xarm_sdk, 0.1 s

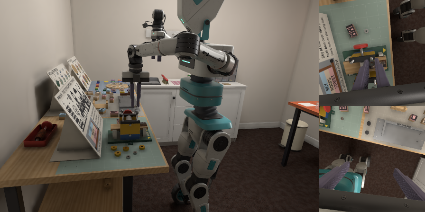R 262 -216 1196, 0 0 -100, 0 -100 0, 128. L 458 114 998, 0 0 -100, -100 7 0, 17. Base. Camera 655 1122 1327, -29 -91 -31, -96 29 5
right.set_servo_cartesian([261.6, -216.1, 1196.3, -179.9, -0.1, -0.1])
right.set_gripper_position(850)
left.set_servo_cartesian([457.8, 113.8, 998.1, 179.7, 0.1, -94.0])
left.set_gripper_position(111)
base.move(0.0, 0.0, 0.0)

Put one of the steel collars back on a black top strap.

right.set_servo_cartesian([261.7, -216.1, 1196.4, -179.9, 0.0, -0.1])
left.set_servo_cartesian([457.8, 114.0, 995.1, 179.7, 0.2, -94.1])
left.set_gripper_position(0)
